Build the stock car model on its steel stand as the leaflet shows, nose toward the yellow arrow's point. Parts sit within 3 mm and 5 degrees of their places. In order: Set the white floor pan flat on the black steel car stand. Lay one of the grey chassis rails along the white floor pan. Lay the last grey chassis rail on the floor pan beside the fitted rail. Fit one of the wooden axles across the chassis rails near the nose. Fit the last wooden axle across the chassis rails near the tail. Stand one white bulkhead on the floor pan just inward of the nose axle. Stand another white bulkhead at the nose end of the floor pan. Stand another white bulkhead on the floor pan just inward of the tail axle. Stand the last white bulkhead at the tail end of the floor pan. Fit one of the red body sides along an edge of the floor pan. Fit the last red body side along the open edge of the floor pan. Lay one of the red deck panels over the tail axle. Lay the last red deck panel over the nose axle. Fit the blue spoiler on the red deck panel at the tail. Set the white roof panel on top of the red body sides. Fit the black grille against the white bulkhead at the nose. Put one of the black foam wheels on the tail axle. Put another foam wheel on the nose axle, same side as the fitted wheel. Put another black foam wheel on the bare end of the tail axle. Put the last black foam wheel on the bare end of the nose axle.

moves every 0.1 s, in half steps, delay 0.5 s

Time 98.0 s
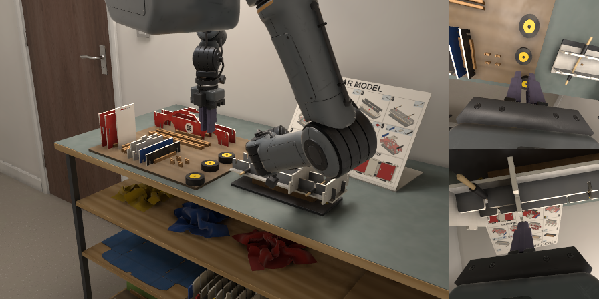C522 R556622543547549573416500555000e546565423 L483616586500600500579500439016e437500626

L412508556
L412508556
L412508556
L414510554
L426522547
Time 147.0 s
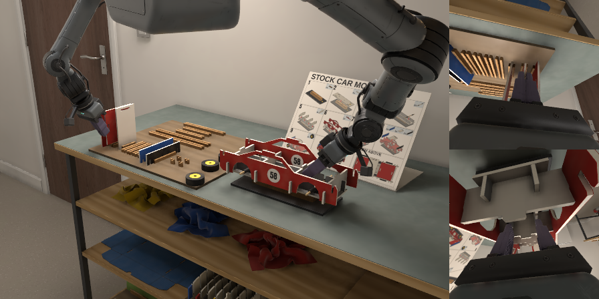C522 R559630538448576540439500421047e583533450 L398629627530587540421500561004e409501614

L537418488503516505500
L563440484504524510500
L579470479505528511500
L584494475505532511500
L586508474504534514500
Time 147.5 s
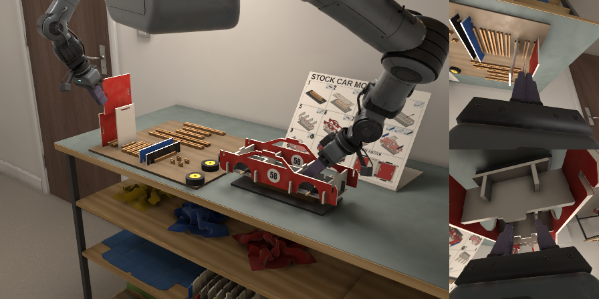C522 R559630538448576540439500421047e583532449 L399600626530587540422499562004e411474616

L585510477504534514500
L585512477506532513500
L586512474506532513500
L586510474504532514500
L585510477504532514500
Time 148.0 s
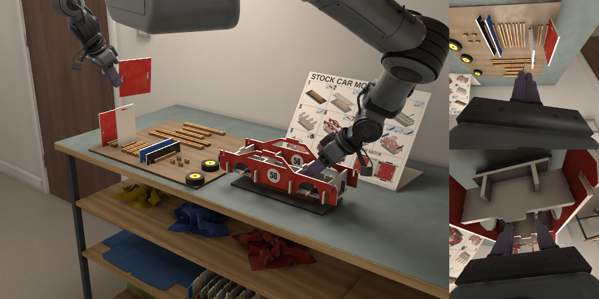C522 R559630538448576540439500421047e583533450 L418590620531588536440489579004e417459615

L585510477506534513500
L586510474506534513500
L584510475506532513500
L584512475506532513500
L583512474508532509500
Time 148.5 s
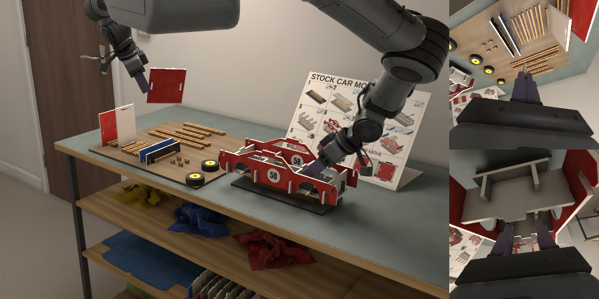C522 R559630538448576540439500421047e583532450 L442593613530590531470478593004e419458615

L580512473511532507500
L574514475515530502500
L568514473518528495500
L561514473522526491500
L551514475525524487500
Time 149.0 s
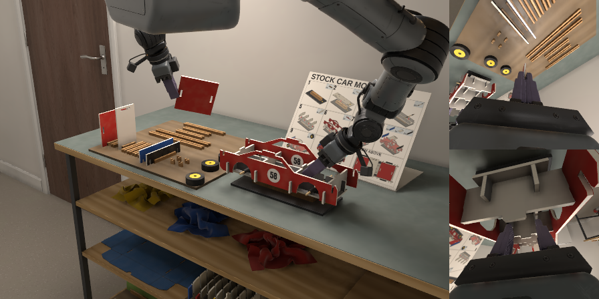C522 R559630538448576540439500421047e583533450 L466596606528592528504470595004e418468618

L538512478525520484500
L532512482526518481500
L529512482528516480500
L528510480527516478500
L528510480527516478500
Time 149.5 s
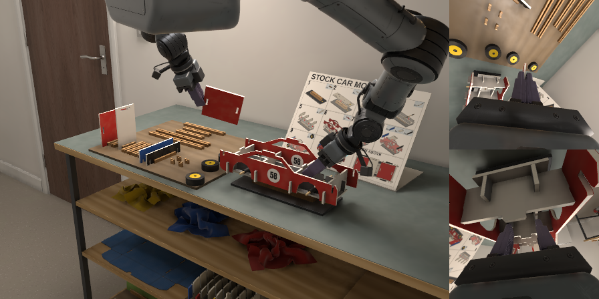C522 R559630538448576540439500421047e583533449 L485600598539586534528454584004e414493619

L529510479528518480500
L530510476526518481500
L530508476525518480500
L530508476525518480500
L530510476526518481500
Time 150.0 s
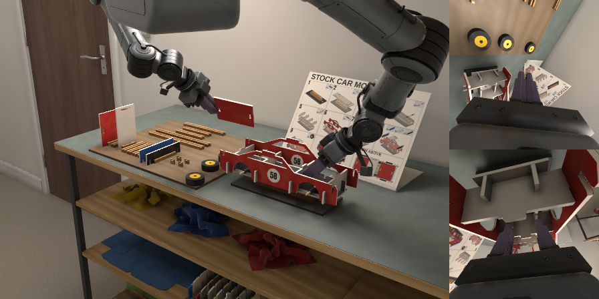C522 R559630538448576540439500421047e583532449 L494603592560567544531430565004e410520609

L530508476524516482500e503544463
L531508474523516481500e503542463
L528510473523518481500e503538463
L526510477523516483500e503534463
L517520482517512489500e506530468
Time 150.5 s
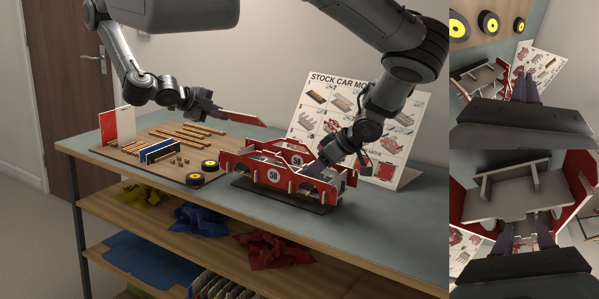C522 R559630538448576540439500421047e583533449 L503606585578542545524412540004e411536599

L510530489510508494500
L505520497
hold
hold
hold
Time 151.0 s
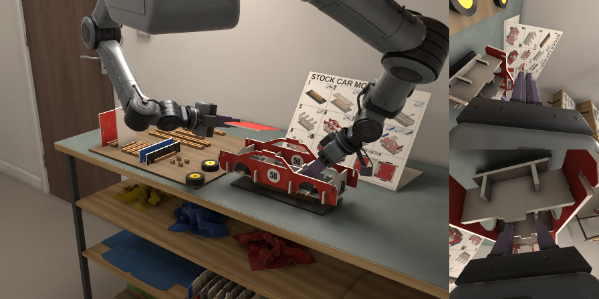C522 R559630538448576540439500421047e583533449 L511609579590518539512402517004e412546589

hold
hold
hold
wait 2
L500514500
L500524500498500501500
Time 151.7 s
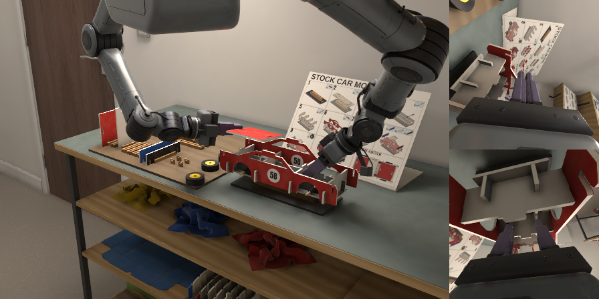C522 R559630538448576540439500421047e583533449 L512612578591515537511402513004e413548587

L503520501
L505516504
L502524503502500499500
L501532502505500497500
L500528500511500491500
L499520498516500488500e509534447
L499514498518500491500e503526448
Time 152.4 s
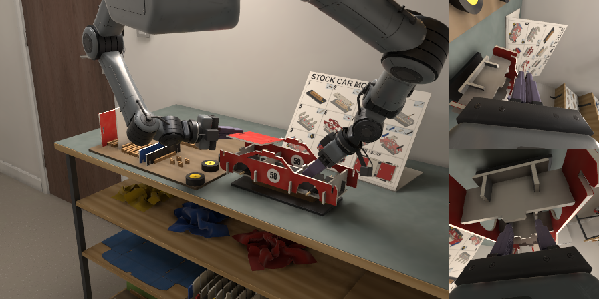C522 R559630538448576540439500421047e583533449 L512617578591516537511402514004e414550585

L496510498516500495500e503518463
L498506501e501510478
L500508500e499506487
L502506499e499502491
L502502496e501502494
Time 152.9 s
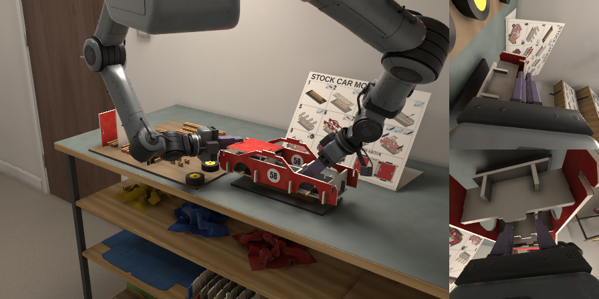C522 R559630538448576540439500421046e583533449 L513623578592504538503400503004e416558574

L504502495e503502498
L504504495501500502500
L499504498
L497502502500500500500
L495502503499500498500
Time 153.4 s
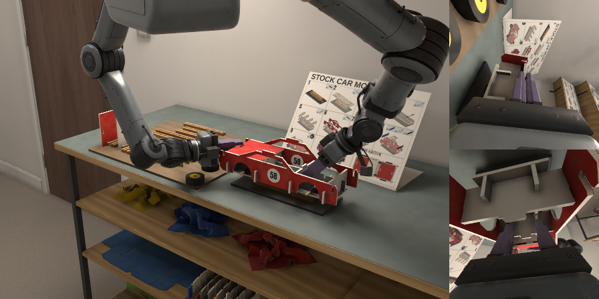C522 R559630538448576540439500421047e583532449 L513624578592501539502400499004e416559570

L495502503
L498502501499500498500
L500502500499500498500
hold
hold
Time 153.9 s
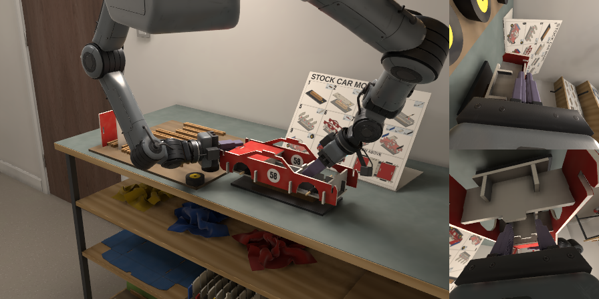C522 R559630538448576540439500421047e583532449 L513625578592501539502400499004e417560570

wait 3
L500502500
L500504500
L500504500
L500502500500500500510
hold
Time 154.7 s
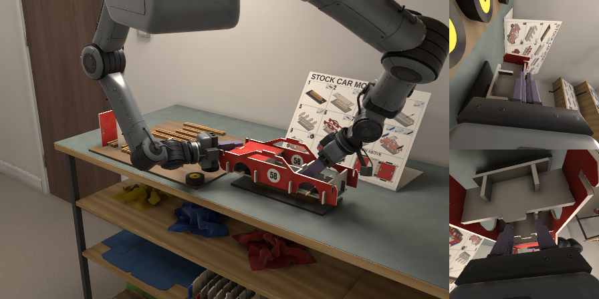C522 R559630538448576540439500421046e583532450 L513625578592501539501400500004e417560569

hold
hold
hold
hold
R499484498 L471500492499500503504
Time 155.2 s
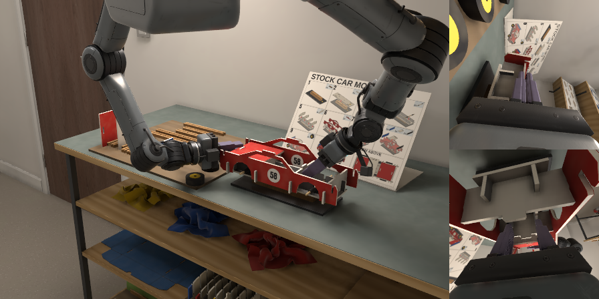C522 R559630538448576540439500421046e583532450 L513626578592501538500400500008e417560568

R499454498499502498474 L443498489500502507500e454478498
R494424502503502501500e527464468 L430492506501508516500
R487414501506502501500 L429486533503514527500
R453430508515504505500 L429482549506518532500
R416458506525506510500 L427484546504518533500
R401474504532508513500 L426484544504516533500
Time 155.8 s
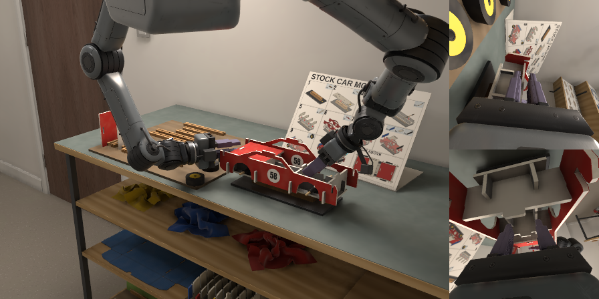C522 R558625537449576540439500421047e585531447 L507626577592503538503400500018e413558569

R403476507534510512500 L427484546504516533500
R404478506534512512500 L428484548504518533500
R403478504532510513500 L427484546504518533500
R403478504532510513500e457546466 L427484546503516531500
R402478505534510512500e451548472 L428482548503516531500
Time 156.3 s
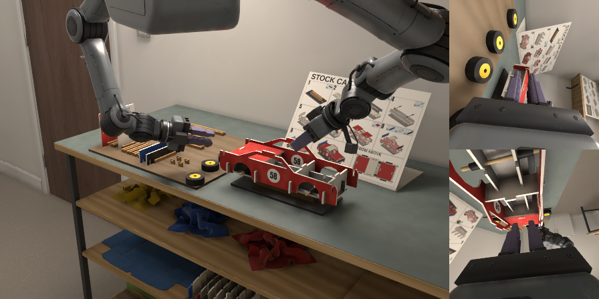C522 R543609539447565555434510425020e585532432 L487621588592529525532405494018e402533593

R402478503532510510500e445552476 L426484547502516534500
R403478504532510510500e439554482 L424484548502518534500
R405476503534510512500e433554488 L426482547504518533500
R404476502532510513500e429552493 L424482548504516533500
R404476502532510513500e425550500 L423482546504516533500
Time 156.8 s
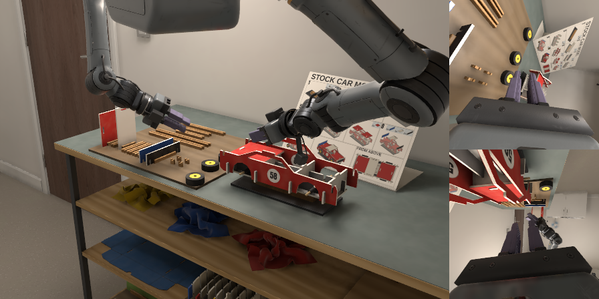C522 R516602541448539576426524438020e573545421 L467617602582556512557420482018e406505612

R406476500534512512500e419548506 L423482551504518533500
R406478500532512510500 L422482549504516533500
R406478500531510511500 L423480546504516533500
R405476499531510511500 L422480549502516534500
R405476499531510511500 L421480550502516534500
